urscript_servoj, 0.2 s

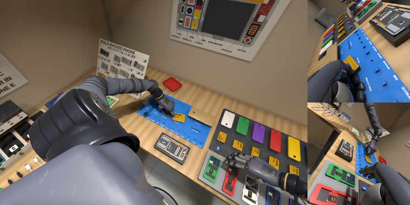R joints 26 25 -35 85 84 -76 -73, 460 -65 89, -4 26 -97, -13 96 26, 96, tips 15 -12 123, 21 106 124, 4 106 125, -13 107 122, -28 104 102. L joints 22 58 -46 72 110 -50 -87, 459 384 2, 4 -1 -100, -38 92 -2, 9, tips 18 -30 106, 18 -64 108, 6 -43 74, -10 -40 66, -21 -39 59. Torso joints 814. Base. Head 51 51. Camera 98 60 715, 39 49 -78, 78 -62 0
servoj([0.4560, 0.4371, -0.6138, 1.4888, 1.4582, -1.3266, -1.2734]) # right
rq_move(0) # right
set_thumb([0.015, -0.012, 0.123]) # right
set_index([0.021, 0.106, 0.124]) # right
set_middle([0.004, 0.106, 0.125]) # right
set_ring([-0.013, 0.107, 0.122]) # right
set_little([-0.028, 0.104, 0.102]) # right
servoj([0.3819, 1.0171, -0.8100, 1.2502, 1.9145, -0.8791, -1.5217]) # left
rq_move(232) # left
set_thumb([0.018, -0.030, 0.106]) # left
set_index([0.018, -0.064, 0.108]) # left
set_middle([0.006, -0.043, 0.074]) # left
set_ring([-0.010, -0.040, 0.066]) # left
set_little([-0.021, -0.039, 0.059]) # left
set_torso([0.814])
set_base([0.000, 0.000, 0.0000])
set_head([0.8980, 0.8907])

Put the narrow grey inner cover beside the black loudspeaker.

servoj([0.3814, 1.0163, -0.8101, 1.2497, 1.9133, -0.8775, -1.5218]) # left
rq_move(235) # left
set_thumb([0.018, -0.032, 0.106]) # left
set_index([0.018, -0.062, 0.108]) # left
set_middle([0.006, -0.043, 0.075]) # left
set_ring([-0.011, -0.040, 0.066]) # left
set_little([-0.021, -0.039, 0.060]) # left
set_base([0.000, 0.000, 0.0004])
set_head([0.8956, 0.8905])
